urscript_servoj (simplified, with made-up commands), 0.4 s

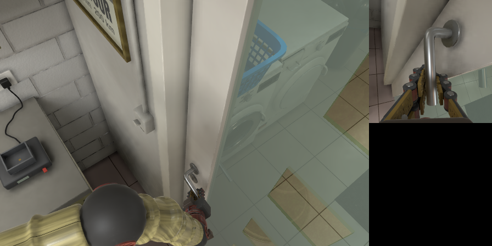R joints 36 -16 93 86 -79 -40 -17, 480 -109 998, 65 30 -70, 74 -48 47, 13. Torso joints 420. Camera 102 -267 2096, 47 28 -84, 53 -84 2
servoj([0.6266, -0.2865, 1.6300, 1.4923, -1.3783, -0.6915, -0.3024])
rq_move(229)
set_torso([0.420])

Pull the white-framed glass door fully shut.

servoj([0.4947, -0.4478, 1.5914, 1.6095, -1.2944, -0.4170, -0.3378])
rq_move(185)
